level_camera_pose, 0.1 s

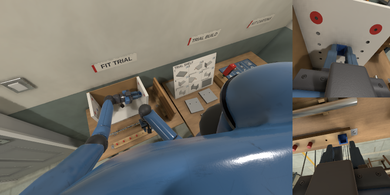R 17 820 220, 10 97 -20, 92 -1 40, 40. L -51 737 457, 88 26 39, 40 1 -92, 24. Base. Camera 891, 0 86 50, 100 0 0
R504705305510597480592499540040 L487684364588526539540501408024 B500500500

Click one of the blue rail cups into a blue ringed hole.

R505707305510597478591500540040 L490684365588526539540501408000 B500500499
